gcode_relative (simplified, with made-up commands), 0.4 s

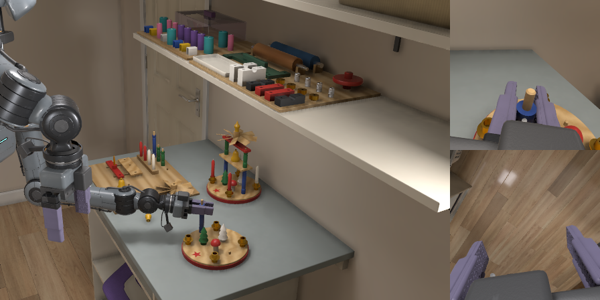R 540 -374 503, 0 0 -100, 0 -100 0, 94. L 639 351 135, 96 25 -12, 25 -97 0, 21. Base. Camera 1002 -1143 1043, -19 89 -41, 97 22 4

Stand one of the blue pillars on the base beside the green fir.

T2 G91 G1 X0.4 Y0.9 Z-3.1 A0.0 B0.0 C0.0 S13.0
